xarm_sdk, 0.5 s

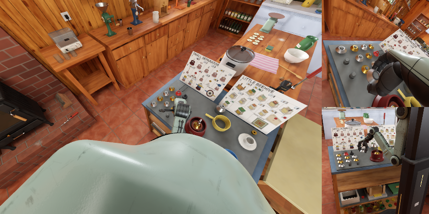R 484 133 161, 1 1 -100, 95 31 1, 51, tips 20 20 148, 31 90 150, 8 90 150, -13 50 69. Base. Camera 89 34 852, 45 26 -85, 50 -87 0
arm.set_servo_cartesian([483.6, 133.1, 160.9, 179.4, -0.2, 107.8])
arm.set_gripper_position(377)
arm.move_thumb(19.8, 19.9, 148.1)
arm.move_index(31.1, 90.1, 149.9)
arm.move_middle(7.9, 90.2, 150.1)
arm.move_ring(-13.4, 50.2, 68.8)
base.move(0.0, 0.0, 0.0)

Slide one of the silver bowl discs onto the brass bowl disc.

arm.set_servo_cartesian([490.0, 12.8, 195.6, 179.8, -0.1, 91.3])
arm.set_gripper_position(269)
arm.move_thumb(20.4, 28.8, 147.0)
arm.move_index(29.9, 85.6, 149.0)
arm.move_middle(7.9, 84.7, 148.9)
arm.move_ring(-13.4, 50.6, 68.0)
base.move(-0.2, 0.0, 0.0)
